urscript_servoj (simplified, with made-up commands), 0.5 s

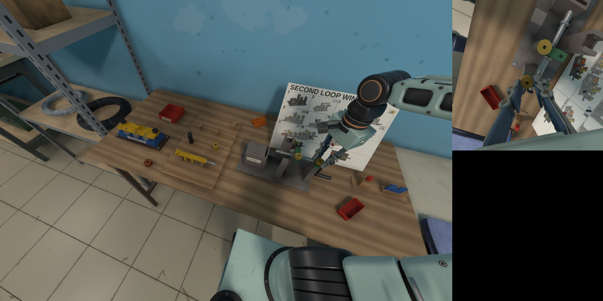R joints 74 42 88 121 -48 66 -93, 413 -50 156, 1 0 -100, 77 64 1, 25. Torso joints 344. Base. Camera -11 159 641, 56 21 -80, 34 -94 0
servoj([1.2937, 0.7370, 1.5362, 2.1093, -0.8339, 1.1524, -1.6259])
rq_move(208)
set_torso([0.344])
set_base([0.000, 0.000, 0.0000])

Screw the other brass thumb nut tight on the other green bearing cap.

servoj([1.2277, 0.4842, 1.3328, 2.1101, -0.5777, 0.9778, -0.7372])
rq_move(255)
set_base([0.000, 0.000, 0.0003])
